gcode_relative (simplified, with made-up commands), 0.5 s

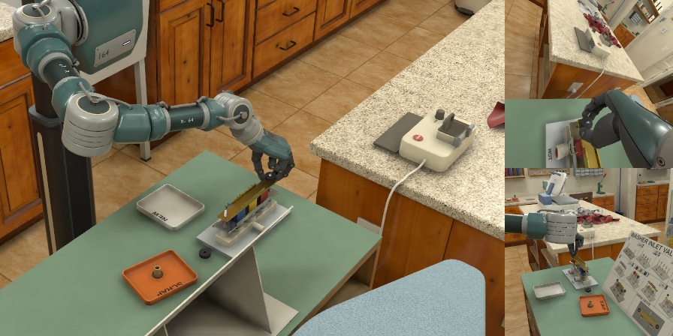R 537 71 960, -1 0 -100, 62 78 0, 20, tips 15 29 124, 25 63 125, 6 66 125, -10 41 57, -22 41 52. Base. Camera 1312 -1154 2045, -45 67 -59, 81 59 5

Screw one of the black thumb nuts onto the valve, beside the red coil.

G91 G1 X1.3 Y-0.7 Z-1.7 A1.5 B-1.0 C-0.1 S24.0
M100 (thumb) 0.3 -1.8 0.3
M100 (index) -0.8 1.9 0.2
M100 (middle) 0.1 1.1 0.3
M100 (ring) 0.1 -0.3 7.7
M100 (little) 0.1 -1.4 7.6
